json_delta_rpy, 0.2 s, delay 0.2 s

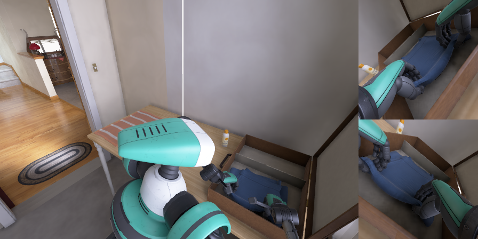R 489 -212 37, 8 14 -99, 87 48 14, 18, tips 14 29 125, 21 62 125, 4 62 125, -12 62 121, -28 65 110. L 433 -59 36, 12 -10 -99, -99 6 -13, 17, tips 14 -29 124, 21 -62 125, 4 -62 125, -13 -63 121, -27 -65 109. Base. Camera -83 -392 785, 47 73 -50, 84 -55 -1

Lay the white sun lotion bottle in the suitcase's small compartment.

{"right": {"position": {"x": -0.5, "y": -0.4, "z": 0.3}, "grip": 0.25, "thumb": {"thumb_x": 0.2, "thumb_y": -2.6, "thumb_z": 0.0}, "index": {"index_x": 0.0, "index_y": 2.3, "index_z": -0.1}, "middle": {"middle_x": 0.0, "middle_y": 2.1, "middle_z": 0.0}, "ring": {"ring_x": 0.0, "ring_y": 2.2, "ring_z": 0.0}, "little": {"little_x": 0.0, "little_y": 2.2, "little_z": 0.0}}, "left": {"position": {"x": -0.4, "y": 0.2, "z": 0.2}, "grip": 0.27, "thumb": {"thumb_x": -0.1, "thumb_y": 2.6, "thumb_z": 0.3}, "index": {"index_x": 0.0, "index_y": -2.3, "index_z": 0.0}, "middle": {"middle_x": 0.0, "middle_y": -2.6, "middle_z": 0.0}, "ring": {"ring_x": 0.0, "ring_y": -2.6, "ring_z": 0.0}, "little": {"little_x": 0.0, "little_y": -3.1, "little_z": 0.0}}}
